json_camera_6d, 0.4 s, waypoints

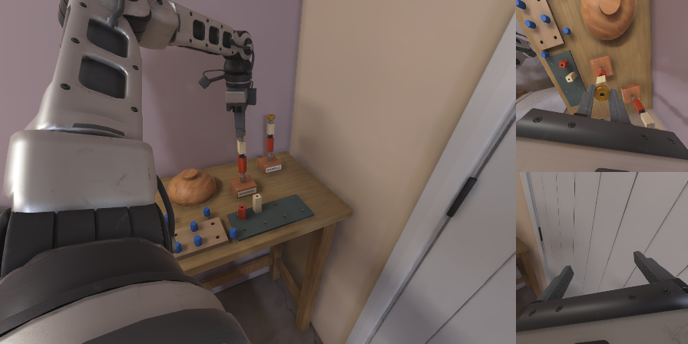R 461 195 -144, 56 -29 78, 79 -11 -61, 110. L -49 -116 634, 0 83 55, 8 -55 83, 26. Base. Head 55 33. Camera 465, 0 -83 -55
{"right": {"position": [0.461, 0.195, -0.144], "rotation": [-0.267, -0.949, -0.168, 0.788, -0.114, -0.606], "gripper": 0.110}, "left": {"position": [-0.049, -0.116, 0.634], "rotation": [-0.997, -0.044, 0.069, 0.082, -0.550, 0.831], "gripper": 0.026}, "base": [0.000, 0.000, 0.000], "head": [0.962, 0.583]}

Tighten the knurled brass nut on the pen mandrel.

{"right": {"position": [0.461, 0.196, -0.144], "rotation": [-0.266, -0.949, -0.168, 0.787, -0.114, -0.606], "gripper": 0.110}, "left": {"position": [-0.049, -0.116, 0.633], "rotation": [-0.518, -0.470, 0.714, 0.855, -0.288, 0.431], "gripper": 0.018}, "base": [0.000, 0.000, 0.000], "head": [0.962, 0.583]}
